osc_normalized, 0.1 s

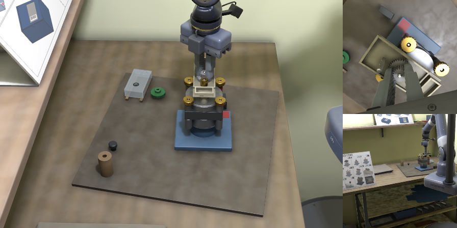R 434 -217 179, 0 0 -100, -53 84 0, 17. Camera 823 742 942, -23 -72 -65, -95 32 -2

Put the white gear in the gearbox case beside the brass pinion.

[0.000, 0.000, 0.000, 0.000, 0.000, 0.000, 0.42]
